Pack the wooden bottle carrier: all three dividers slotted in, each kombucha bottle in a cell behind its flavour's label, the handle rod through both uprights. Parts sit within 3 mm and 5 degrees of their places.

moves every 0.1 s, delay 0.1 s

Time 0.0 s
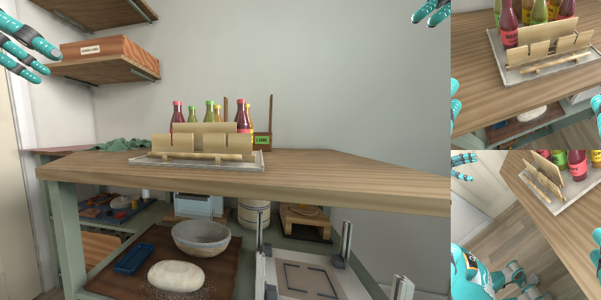C507 R568444300424561524557542571126t500425646i512574647m488574647e639467246 L430469313547556568581503442126t500575645i512426647m488426647e364495246 E501507

hold
R500498500 L500498500
R500494499e499496502 L500493500e500494500
R500487499e499491503 L500487499e501489500
R500482499501500500500e499485502 L500482499e501484499
R500478500e499479501 L500478500501500500500e500479499
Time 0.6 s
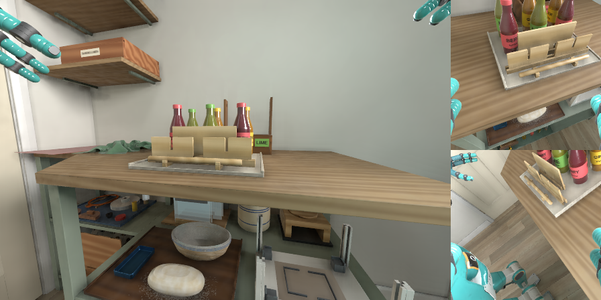C507 R568444299424561524557542571126t500425646i512574647m488574647e639468247 L430469313547555569581503442126t500575645i512426647m488426647e364495245 E501507

R500472499e499474500 L500473500e499473501
R500473499e499474500 L500473499e499473501
R500476499e499477499 L500476499e500476499
R500477500501500500500e499477499 L500477500e500477498
R500477499e499477498 L500477500e500477497
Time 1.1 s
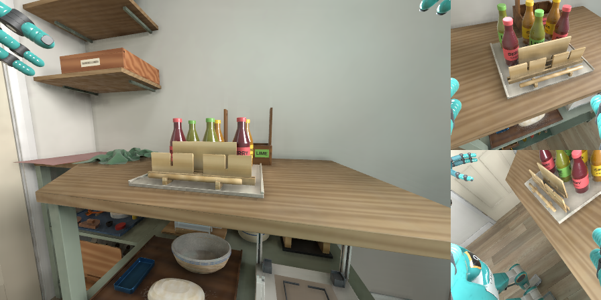C507 R568442297424561525557541571126t500425646i512574647m488574647e638466245 L430466311547555569581504442126t500575645i512426647m488426647e364493244 E501507

R500477499e499477498 L500477499501500500500e500477496
R500479499e499479498 L500479499e500479496
R500481499e499481498 L500481500e501480496
R500480499501500500500e499479497 L500479500e501479495
R500477499e499476496 L500477499e501476494
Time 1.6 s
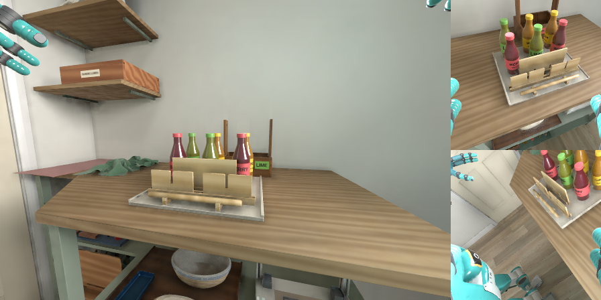C507 R568443295424560525557541572126t500425646i512574647m488574647e637467242 L430467309547554570581504442126t500575645i512426647m488426647e364494240 E501507

R499477499e498476496 L499478499e500475492
R499478500e498477496 L499479499e500475491
R500481500e497479495 L500481499e501477491
R500482500e496480496 L500481500e501476489
R500484502e495481496 L500484501e500475487
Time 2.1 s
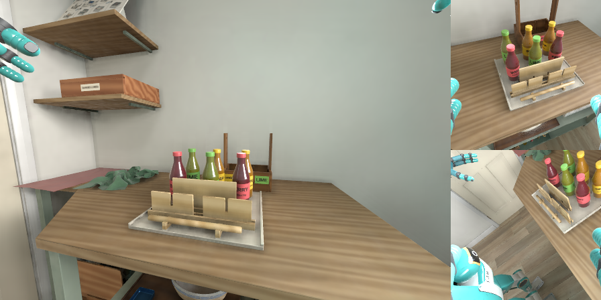C507 R567447293424560525556541572126t500425646i512574647m488574647e636471238 L430472307547554570581504442126t500575645i512426647m488426647e364497234 E501507

R500489503499500500500e494484496 L500490502e500478486
R500497504498500500500e495492499 L500498503498500500500e500485490
R500502505498500500500e496498502 L500502503498500500500e500492495
Re499502503 L500504502
hold
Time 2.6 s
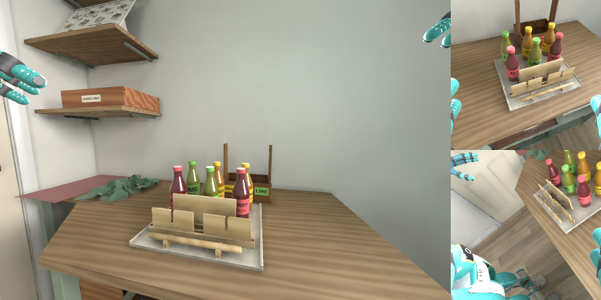C507 R568454295424561523556543571126t500425646i512574647m488574647e633476238 L430479308547556568581503441126t500575645i512426647m488426647e364499229 E501507

R500497498
hold
E500503
E499521
E497549
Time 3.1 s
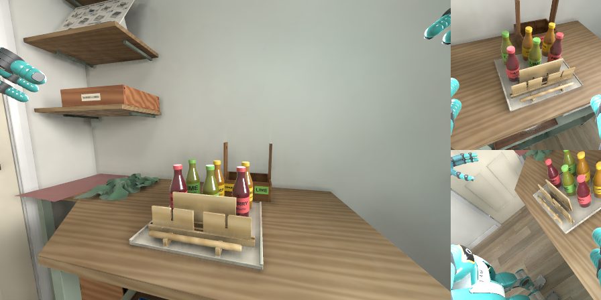C509 R567452295424561524556543571126t500425646i512574647m488574647e633474238 L429477308547556568581503442126t500575645i512426647m488426647e364497229 E501510

E495573
E494579
E495561
hold
hold
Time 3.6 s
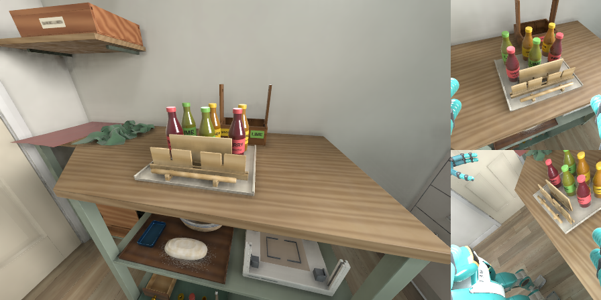C527 R566446298424561522554542572126t500425646i512574647m488574647e633468242 L428471308546556570583503444126t500575645i512426647m488426647e364491227 E500528

hold
hold
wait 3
B501499504
B503496513
B506492525
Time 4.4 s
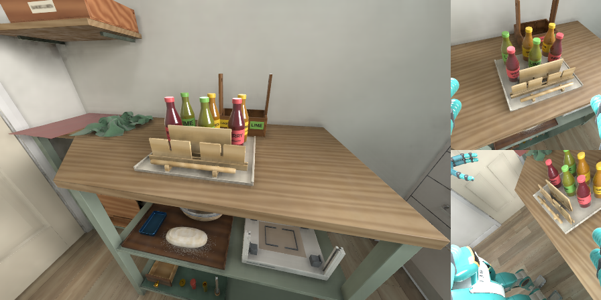C528 R566445298424561522554542572126t500425646i512574647m488574647e633467244 L428470307546555570583503444126t500575645i512426647m488426647e364490227 E500529

B510488538
B513484550
L501500501 B516481559
B517479566
B519478572
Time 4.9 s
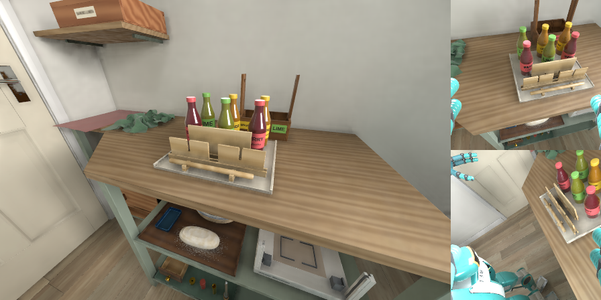C528 R566445298424561522554542572126t500425646i512574647m488574647e633467243 L428470307546555570583503444126t500575645i512426647m488426647e364490227 E500529

B520477575
B520477575
B519478574
B518479570
B517480564
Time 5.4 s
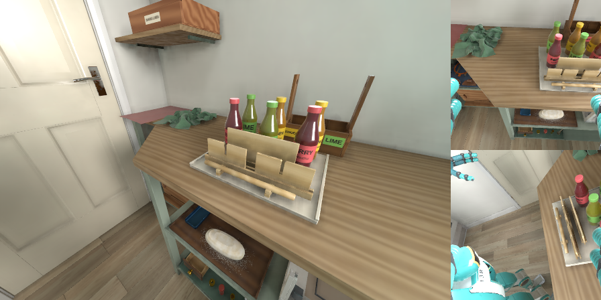C528 R566445298424561522554543572126t500425646i512574647m488574647e633467247 L428470307546555570583503444126t500575645i512426647m488426647e364490225 E500529

B515483556
B512486546
B509489535
B505493523
B502497510
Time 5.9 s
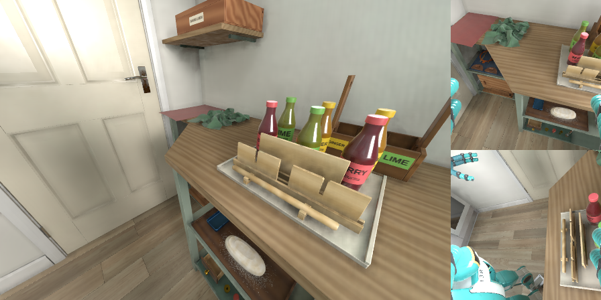C528 R566445298424561522554543572126t500425646i512574647m488574647e633467242 L428470307546555570583503444126t500575645i512426647m488426647e364490227 E500529

hold
hold
hold
hold
E499500
